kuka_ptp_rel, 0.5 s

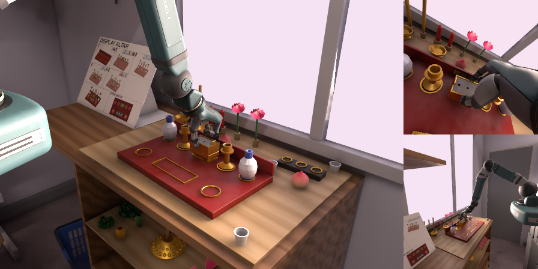R joints 17 51 113 -21 17, 583 -138 79, 7 16 -98, 86 -52 -2, 25, tips 15 21 124, 15 78 125, 6 45 63. Torso joints 828. Base. Camera -196 -553 509, 80 43 -42, 48 -88 1

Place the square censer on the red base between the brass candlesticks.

PTP_REL {A1 -0.08, A2 0.15, A3 -0.29, A4 0.14, A5 0.06}
GRIP(10.6)
